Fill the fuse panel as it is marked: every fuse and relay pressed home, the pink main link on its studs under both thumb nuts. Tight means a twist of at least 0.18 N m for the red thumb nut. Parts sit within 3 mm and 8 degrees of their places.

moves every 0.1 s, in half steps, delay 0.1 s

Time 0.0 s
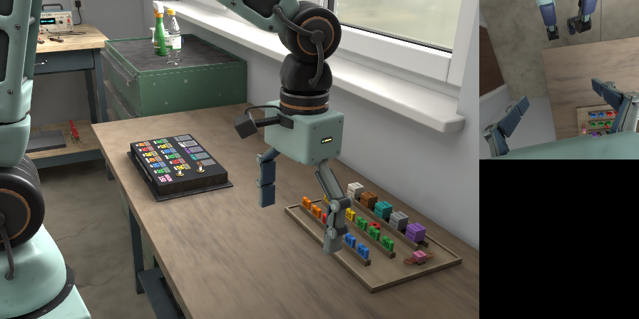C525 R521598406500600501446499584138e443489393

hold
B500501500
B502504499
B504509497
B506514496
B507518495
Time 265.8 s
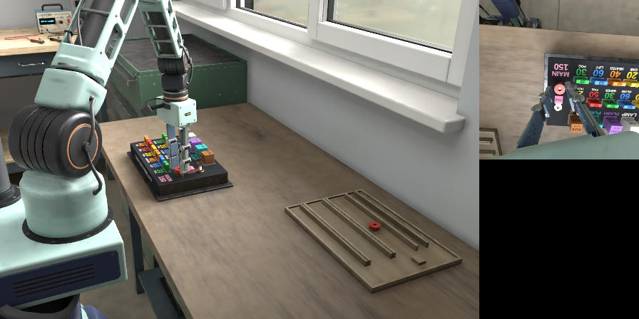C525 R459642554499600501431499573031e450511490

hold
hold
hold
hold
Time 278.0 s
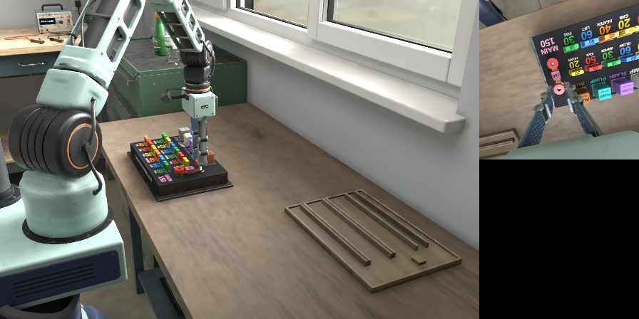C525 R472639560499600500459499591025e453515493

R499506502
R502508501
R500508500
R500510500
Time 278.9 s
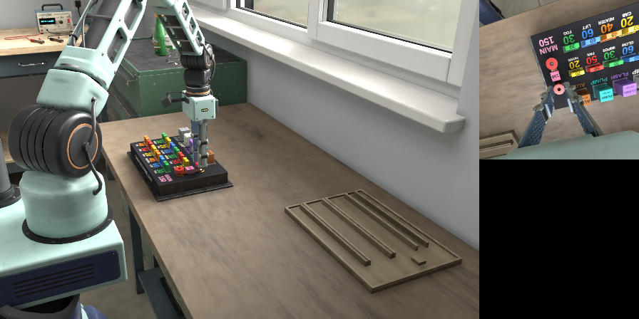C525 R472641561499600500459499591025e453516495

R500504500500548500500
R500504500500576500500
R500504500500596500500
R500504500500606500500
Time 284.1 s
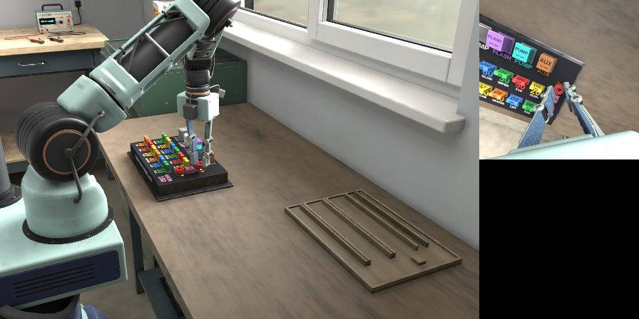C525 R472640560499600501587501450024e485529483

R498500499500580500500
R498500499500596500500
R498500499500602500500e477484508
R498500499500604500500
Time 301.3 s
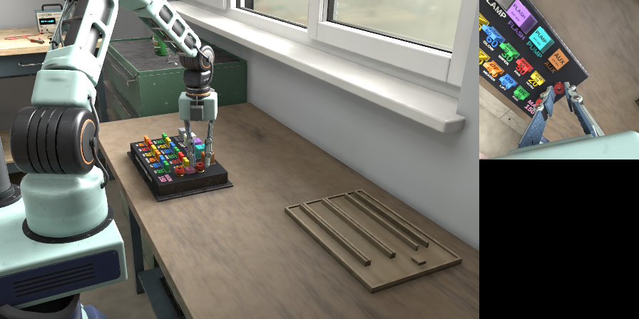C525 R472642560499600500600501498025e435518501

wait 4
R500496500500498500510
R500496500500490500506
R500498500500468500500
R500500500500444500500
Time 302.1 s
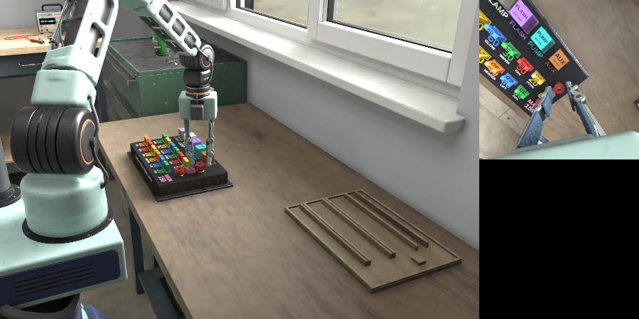C525 R472641561499600500600501501035e435518501

R500500500500420500500
R501500498500404500500
R501500498500396500500
R500500500500394500500
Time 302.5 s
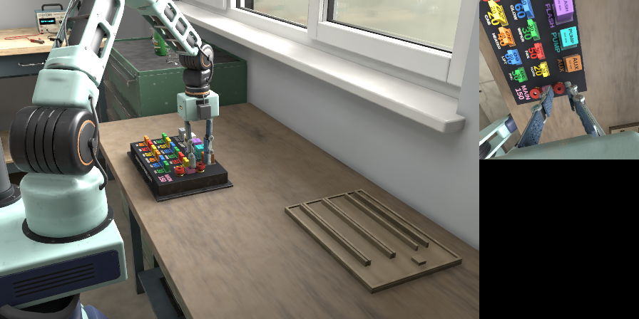C525 R472641560499600500579500562031e442516499

R500500500500394500500
R500500500499394502500
R500500500499394502500e541500485
R502500501500394500500
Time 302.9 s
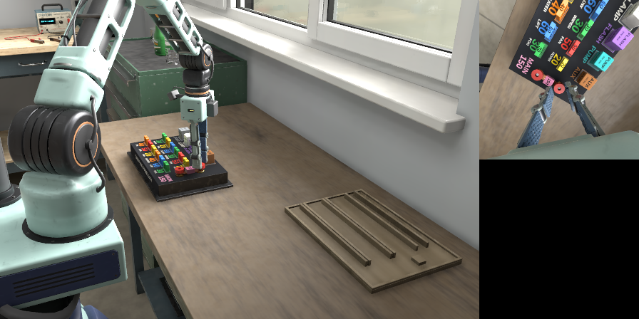C525 R472641560499600500520500598031e447516497

R500500500500392500500
R500500500500392500500
R500500500499394502500
R500500500499394502500
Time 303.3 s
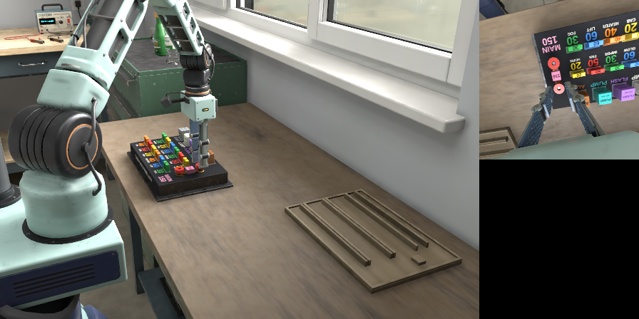C525 R472641561499600500436499576031e457516493

R500500500500394500500
R500500500500392500500
R500500500500392500500
R500500500500392500500
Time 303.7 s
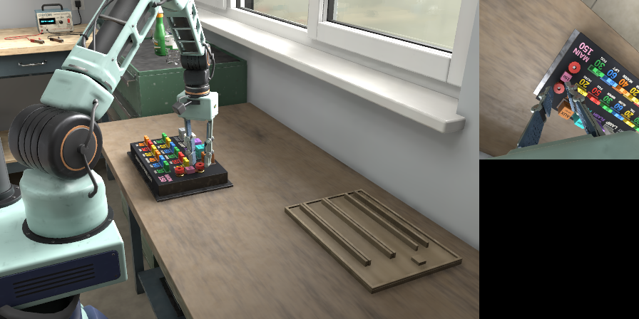C525 R472641561499600500402499517031e462517491

R498500499500394500500
R500500500500394500500
R500500500499394502500
R500500500499394502500
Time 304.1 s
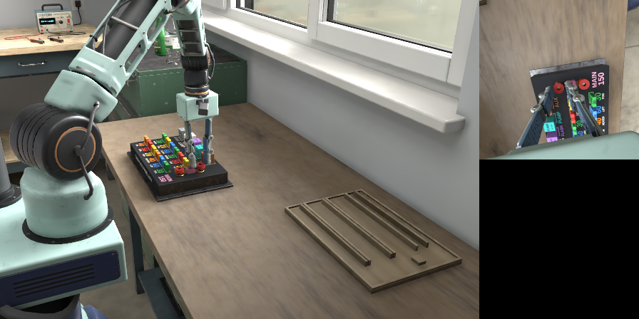C525 R472641560499600501425500434031e470520488

R500502500500392500500
R500500500500394500500
R500500500500394500500
R500500500500394500500
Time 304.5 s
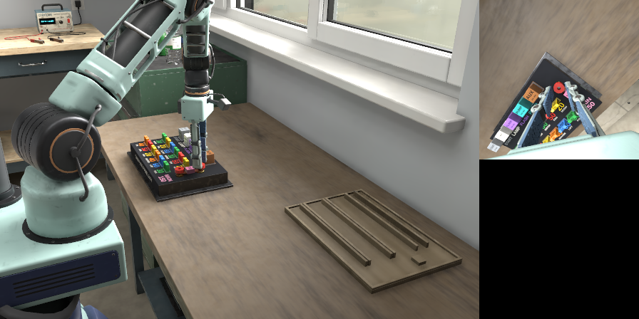C525 R472641560499600500487500401031e476523486

R500502500500394500500e537526490
R500502500500396500500
R500502500500406500500
R500502500500418500500
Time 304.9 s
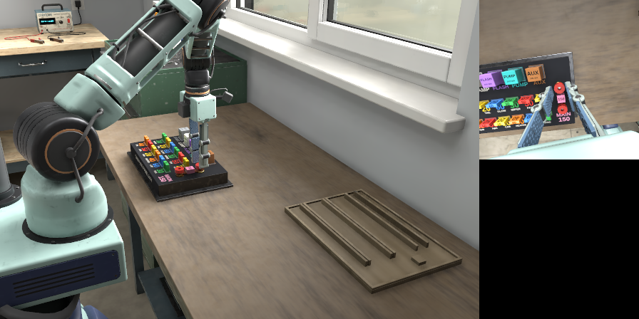C525 R472640561499600500561501421031e483527484

R500500500500440500500
R500500500500462500491
hold
R500500500500504500500
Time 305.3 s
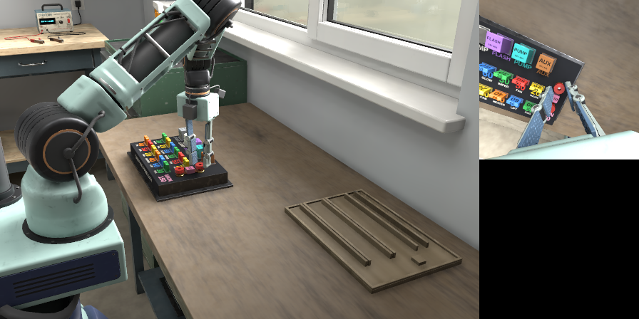C525 R472641560499600501591501458027e486530483

R499500502500530500500
R497502501500554500497
R497502501502580501490
R500504500500596500503
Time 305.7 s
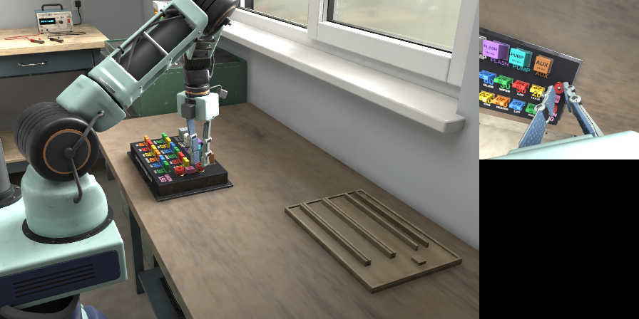C525 R472640561499600501576501434017e483528484

R502502501500602500500
R501502498500604500500
R501504498500604500500
R498504499500604500500
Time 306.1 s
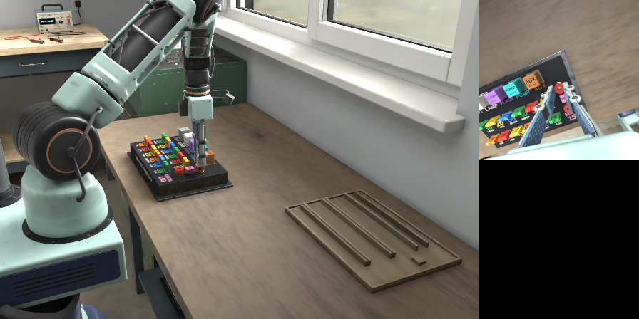C525 R472640561499600501519501402022e479524485

R498504499500606500500
R498504499500606500500
R498504499499604502500
R498504499499604502500
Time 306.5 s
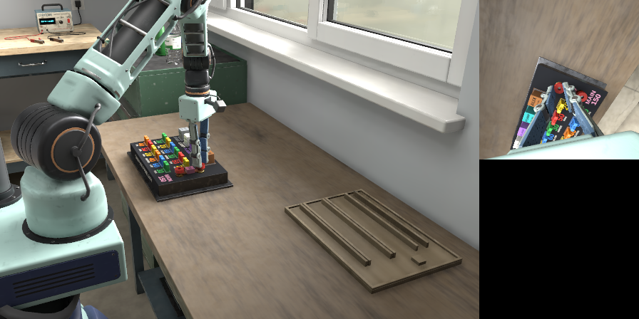C525 R472641561499600501437500423022e470520488

R498504499500604500500
R498504499498604499500
R498504499498604499500
R498504499500604500500
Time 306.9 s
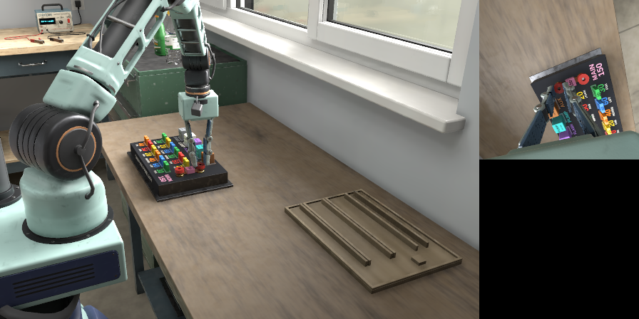C525 R472641561499600500401499489022e463517491

R498504499500604500500e475496509
R500504500500604500500
R500504500500604500500
R500504500500604500500
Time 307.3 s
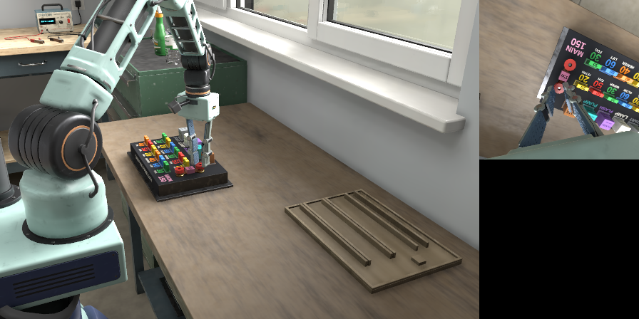C525 R472641560499600501421499562022e457516493

R500504500500606500500
R500504500500604500500
R500504500500604500500
R502504501498604499500
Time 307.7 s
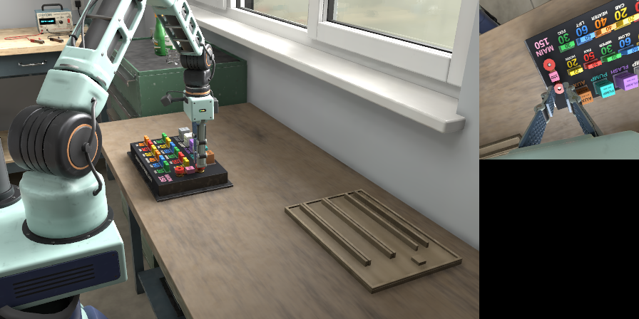C525 R472641560499600501487499599022e450516495

R502504501498604499500
R502504501500604500500
R501504498500604500500
R498504499500600500500
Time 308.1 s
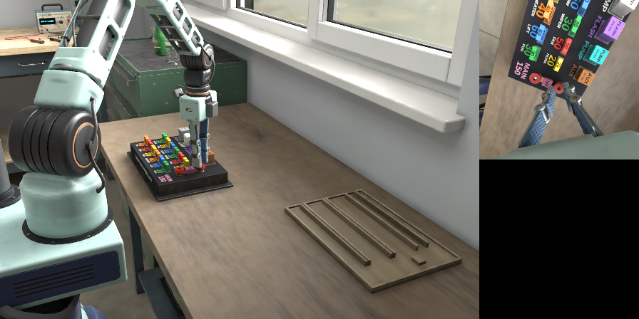C525 R472641560498600501561500579022e444516498

R498504499498582499500
R497504501498558499500
R499504502500530500500
R500504500500510500500
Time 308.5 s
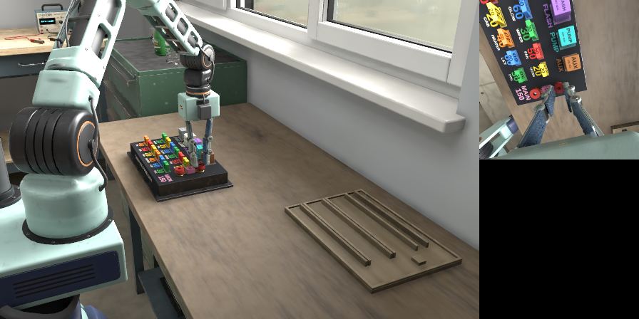C525 R472641560499600500592501539022e440517499

hold
hold
R498502499500496500509
R498502499500490500500
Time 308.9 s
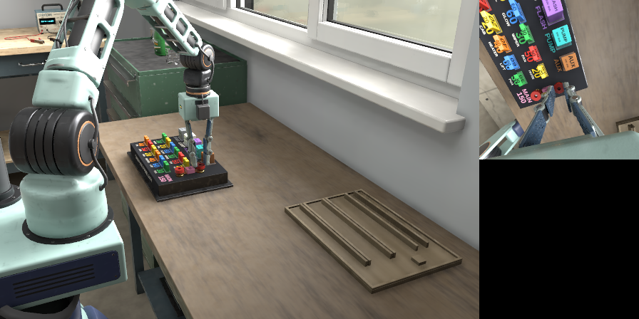C525 R472641561499600501594501535022e439517500

R500500500500472500500
R502498501500450500500
R500498500500428500500
R498500499500414500500
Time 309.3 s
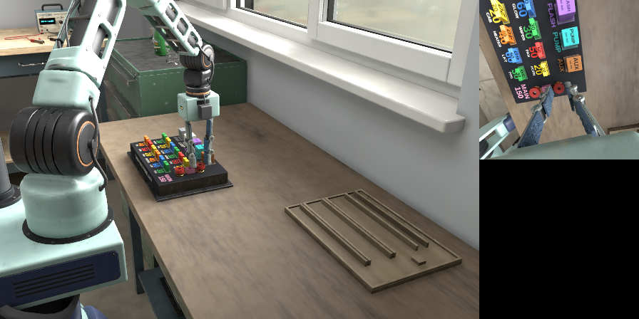C525 R472641560499600501585501553031e441517499

R500500500500410500500
R502500501500408500500
R500500500500408500500
R500500500500408500500
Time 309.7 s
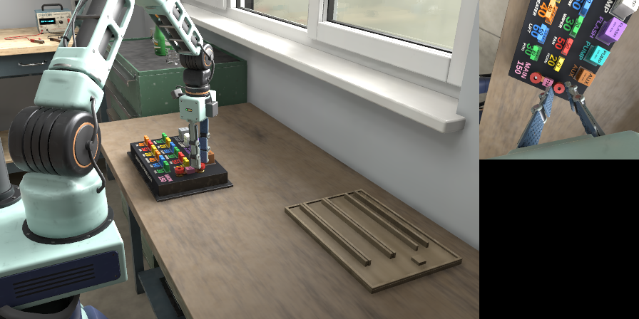C525 R472641561499600500525500597031e448516496

R500500500500408500500
R500500500500410500500
R500500500500418500500
R500500500500432500500
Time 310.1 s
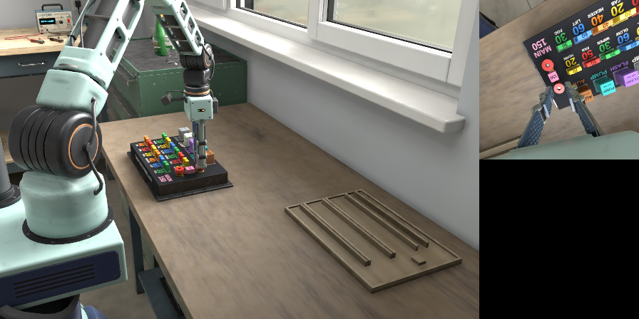C525 R472641560499600500459499591031e453516494

R500504500499450502500
R500506500499468502500
R500506500500484500500
hold
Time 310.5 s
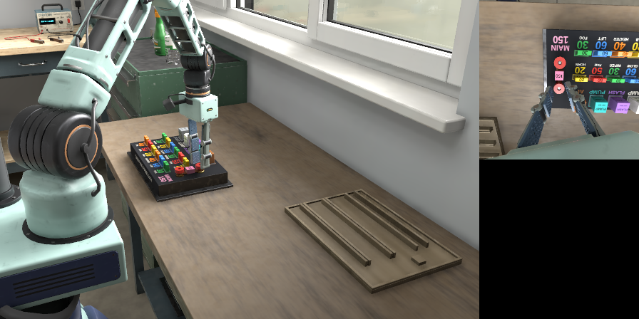C525 R472642561499600500431499573031e456517494

hold
R500500500500500500469
hold
hold
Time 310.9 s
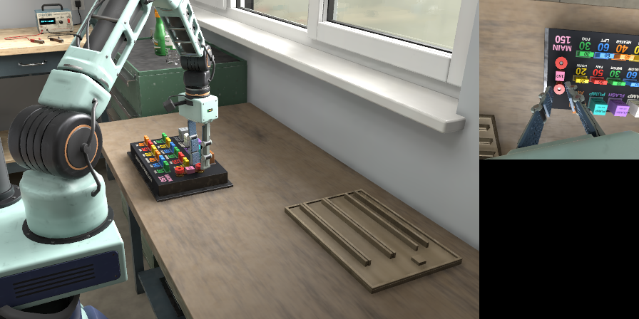C525 R472642560499600500431499572026e456517494

hold
hold
hold
hold
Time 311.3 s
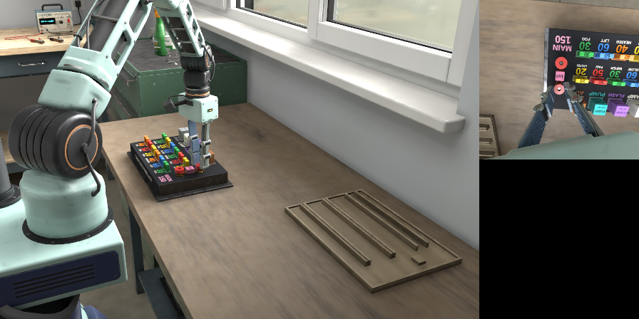C525 R472642560499600500431499572024e456517494

hold
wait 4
R500500500500512500500
R500500500500524500500
R500500500500530500500
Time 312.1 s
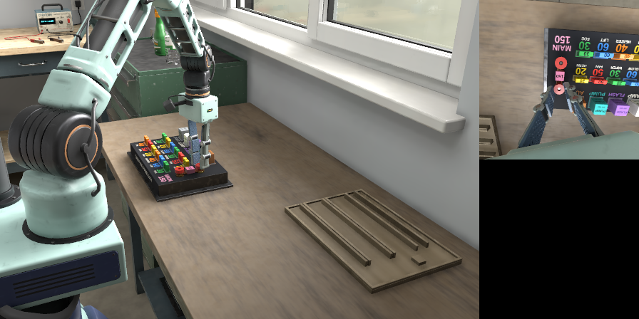C525 R472642560499600500433499574024e456517494

R500500500500530500500
R500500500500530500500
R500500500500530500500
R500500500500530500500
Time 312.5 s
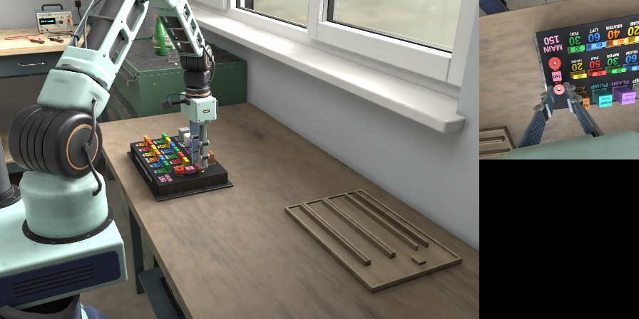C525 R472642560499600500451499587024e454516494

R500500500500528500500
R500500500500528500500
R500500500500528500500
R500500500500530500500
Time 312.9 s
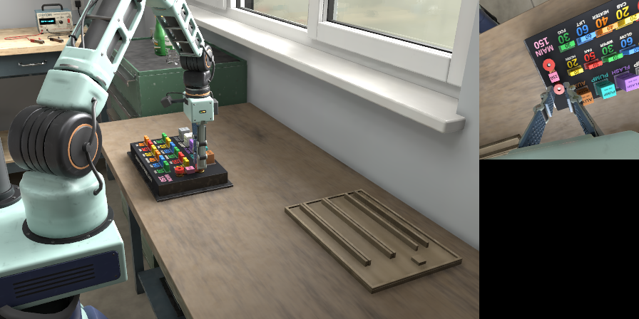C525 R472642561499600500474499597024e451516495

R500500500500528500500
R500500500500516500500
hold
hold
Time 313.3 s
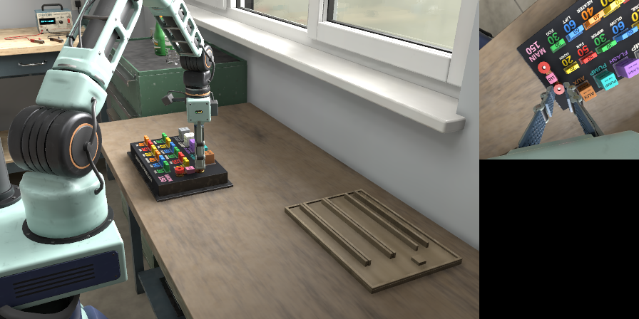C525 R472642561499600500489500599024e450516496

R500500500500494500510
R500500500500480500507
R500500500500450500500
R500500500500424500500
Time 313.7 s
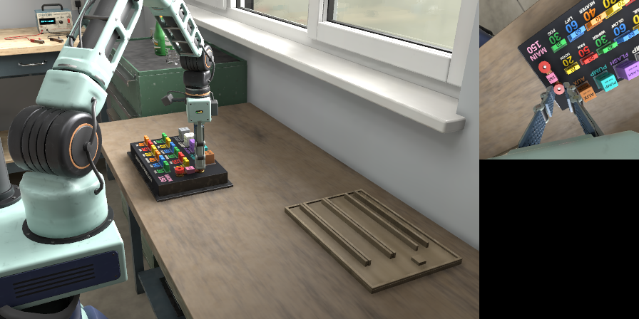C525 R472642561499600500478500598024e452516495

R500500500500422500500
R500500500500436500500
R500500500500462500500
hold
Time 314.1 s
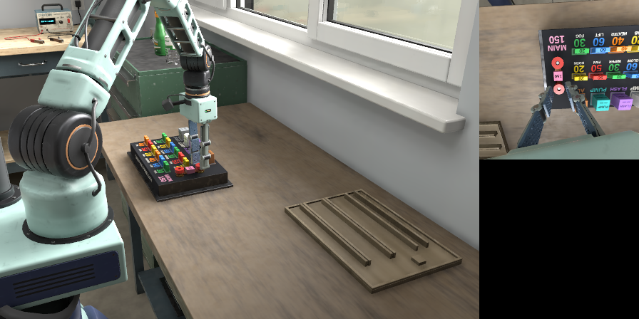C525 R472642561499600500433499574031e456517494

hold
R500500500500500500469
hold
hold
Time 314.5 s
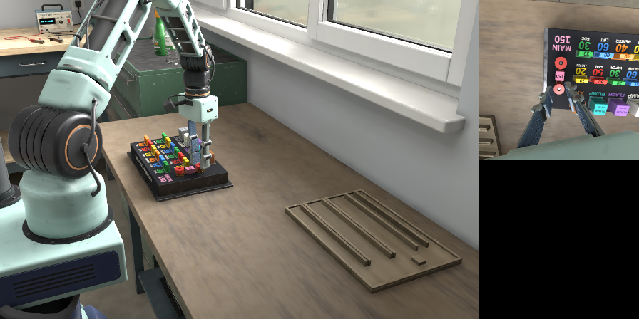C525 R472642560499600500431499572025e456517494

hold
hold
hold
hold
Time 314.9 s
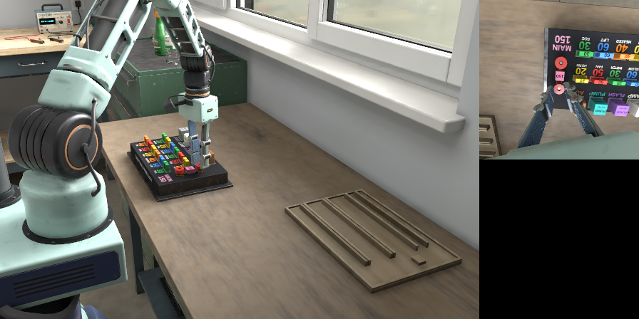C525 R472642560499600500431499572024e456517494

hold
R500500500500514500500
R500500500500526500500
R500500500500528500500
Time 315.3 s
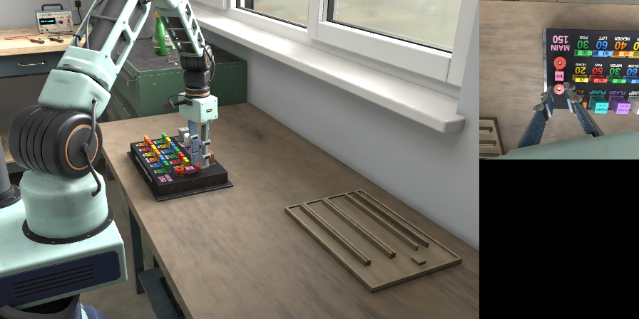C525 R472642561499600500436499577024e455517494

R500500500500528500500
R500500500500530500500
R500500500500530500500
R500500500500530500500
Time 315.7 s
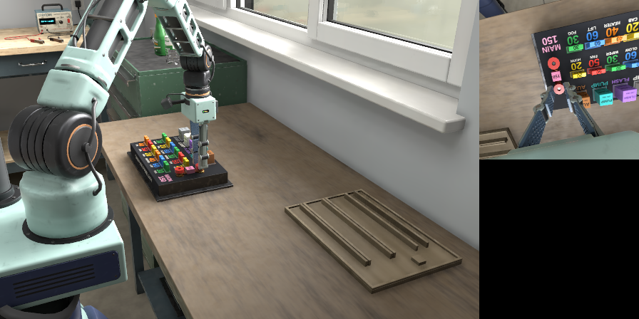C525 R472642561499600500457499590024e453516495

R500500500500530500500
R500500500500528500500
R500500500500528500500
R500500500500528500500
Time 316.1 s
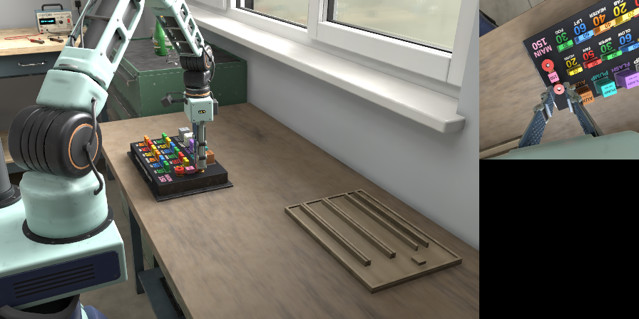C525 R472642561499600500478500597024e451516496

R500500500500526500500
R500500500500518500500
hold
hold
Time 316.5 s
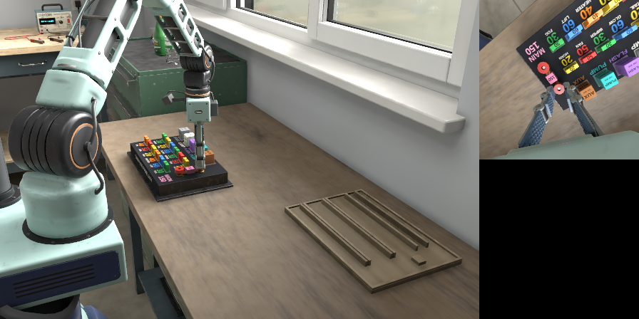C525 R472642561499600500491500600024e450516496

R500500500500492500510
R500500500500478500507
R500500500500448500500
R500500500500422500500
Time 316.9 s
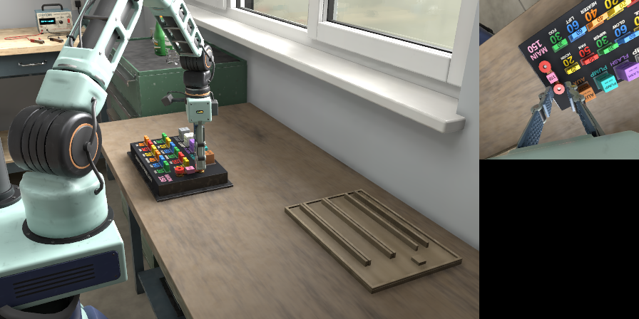C525 R472642561499600500472500596031e451516495

R501500498500420500500e533502488
R501500498500434500500
R500500500500462500500
hold
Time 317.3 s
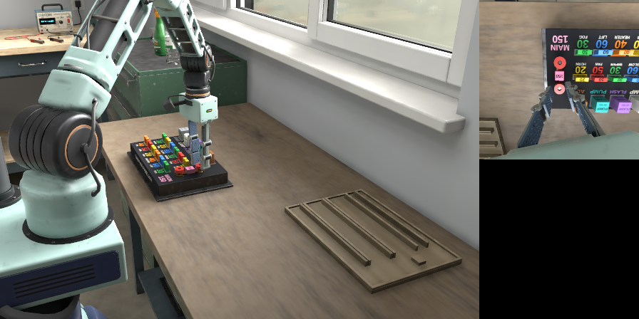C525 R472642560499600500433499574031e456517494

hold
R500500500500500500469
hold
hold
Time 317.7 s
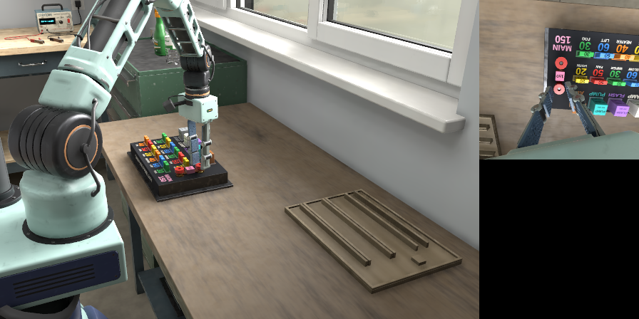C525 R472642560499600500431499572028e457517493

hold
hold
hold
hold
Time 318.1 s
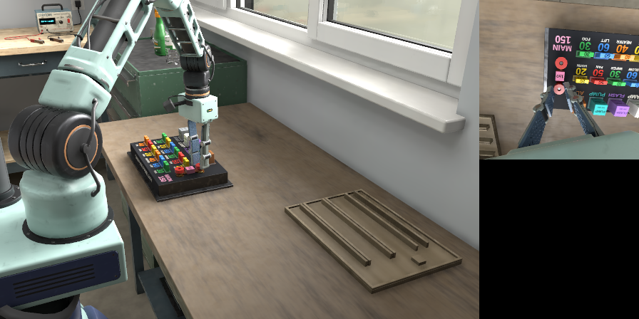C525 R472642560499600500431499572024e457517493

hold
R500500500500514500500
R500500500500526500500
R500500500500530500500
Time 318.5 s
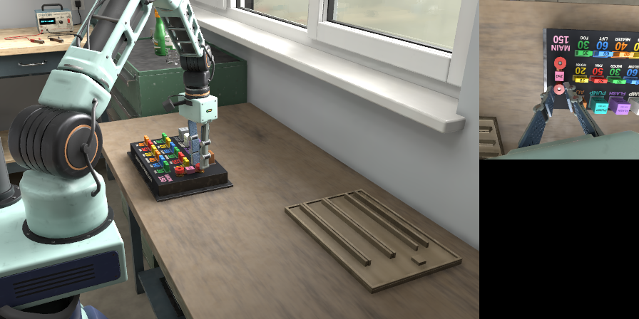C525 R472642560499600500438499578024e456517494

R500500500500528500500
R500500500500528500500
R500500500500530500500
R500500500500530500500
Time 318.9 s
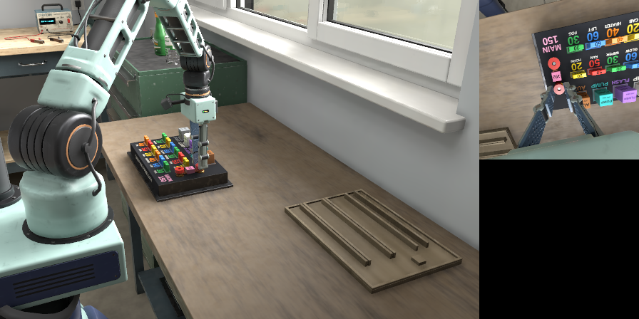C525 R472642560499600500456500590024e454516495

R500500500500530500500
R500500500500530500500
R500500500500494500500
hold
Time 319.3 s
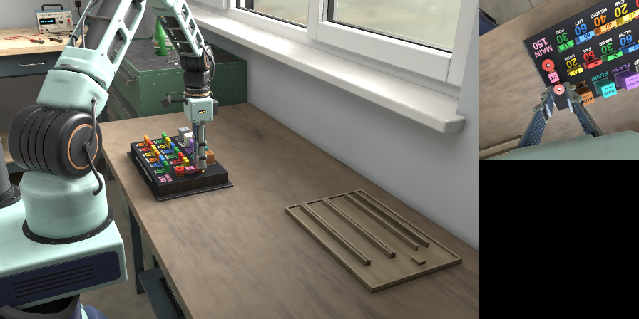C525 R472642561499600500471500596024e452516495

hold
hold
hold
R500500500500512500500
R500500500500522500500
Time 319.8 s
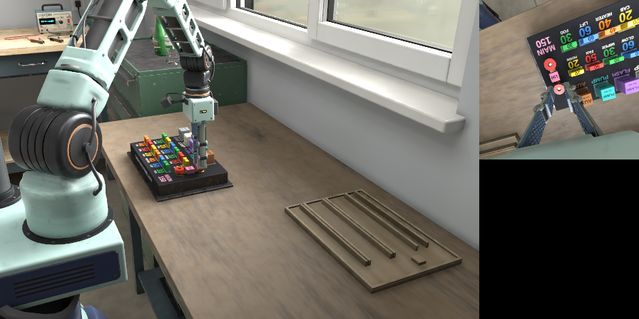C525 R472642560499600500465500594024e453516495

R500500500500518500500
hold
hold
R500500500500502500513
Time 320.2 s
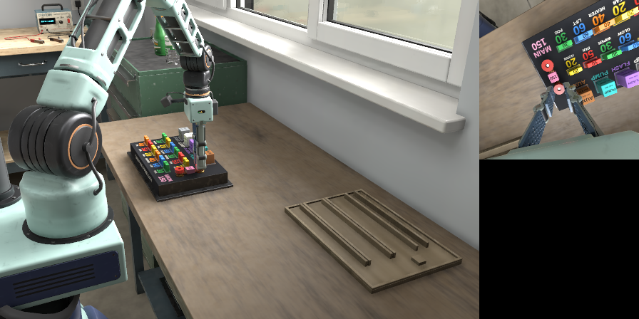C525 R472642561499600500474500596024e452516495

hold
hold
hold
R500498500
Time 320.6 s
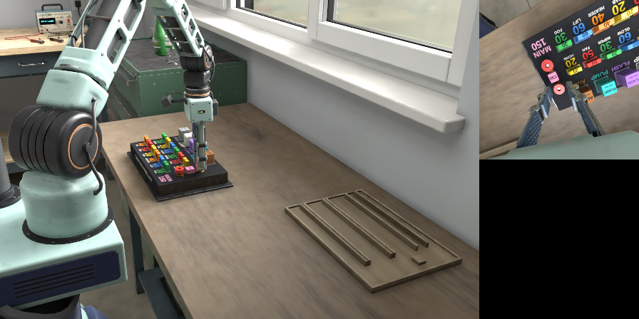C525 R472642561499600500474500597038e452516495

R500496500
R500490500
R500476500
R498460499
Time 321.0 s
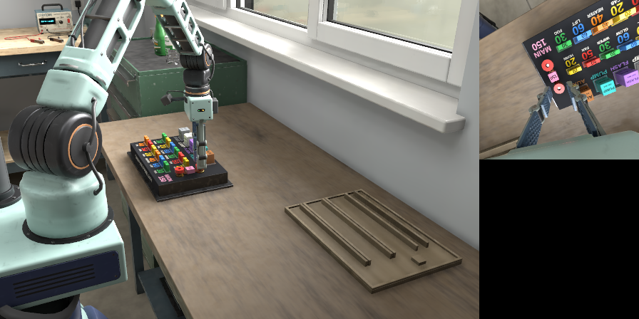C525 R472639561499600500475500597038e452515494

R496442498
R491428496500500500532
R474416489
R457414479
